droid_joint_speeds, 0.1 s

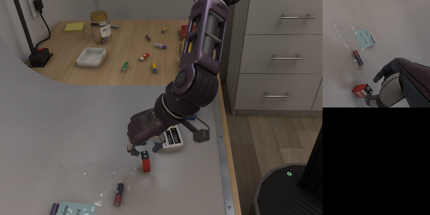R joints 93 29 -125 68 -119 63 -100, 629 -261 68, -13 -23 -97, 88 -47 0, 17, tips 13 18 104, 14 59 104, 5 37 62, -8 34 55, -18 33 49. Torso joints 640. Camera 893 115 547, -50 -60 -62, -75 66 -4

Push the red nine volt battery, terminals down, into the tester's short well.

[-0.27, 0.05, 0.24, -0.12, -0.23, -0.01, -0.04, 0.69, 0.001, -0.014, -0.001, -0.003, 0.021, 0.001, 0.000, 0.000, 0.000, 0.000, 0.000, 0.000, 0.000, 0.000, 0.000, 0.001]
